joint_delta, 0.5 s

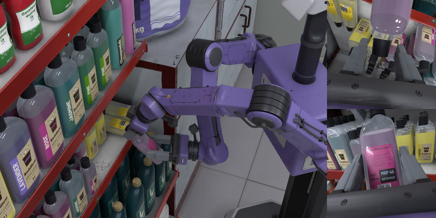R joints 121 -19 32 116 -2 135 115, 501 -92 137, 94 -34 8, -34 -94 0, 58. L joints 139 -5 41 84 -9 -37 20, 557 -111 215, 30 -43 -85, 57 80 -21, 46. Torso joints 683. Camera 736 945 1305, -19 -70 -69, -96 27 -1

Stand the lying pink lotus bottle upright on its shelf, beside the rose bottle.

R501499500500500501500490 L483483492486497515501460
